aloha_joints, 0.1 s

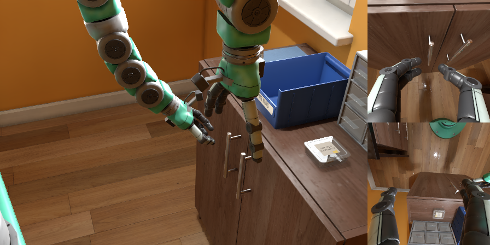R joints 17 5 -3 22 6 25 -102, 537 -329 582, 0 0 -100, 8 100 0, 126, tips 0 -75 146, 12 74 147, -12 74 147. L joints -22 15 1 31 4 -10 85, 690 -30 306, 65 -23 -72, -33 -94 0, 32, tips 0 27 144, 12 -22 145, -12 -22 145. Camera 145 -816 1056, 41 69 -60, 86 -51 0
[-0.388, 0.260, 0.026, 0.533, 0.074, -0.179, 1.490, 0.26, 0.000, 0.027, 0.144, 0.012, -0.022, 0.145, -0.012, -0.022, 0.145, 0.289, 0.095, -0.053, 0.389, 0.104, 0.433, -1.782, 1.00, 0.000, -0.075, 0.146, 0.012, 0.074, 0.147, -0.012, 0.074, 0.147]

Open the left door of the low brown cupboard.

[-0.392, 0.281, 0.027, 0.519, 0.064, -0.186, 1.496, 0.29, 0.000, 0.029, 0.145, 0.012, -0.028, 0.146, -0.012, -0.028, 0.146, 0.289, 0.096, -0.052, 0.388, 0.104, 0.434, -1.783, 1.00, 0.000, -0.075, 0.146, 0.012, 0.074, 0.147, -0.012, 0.074, 0.147]
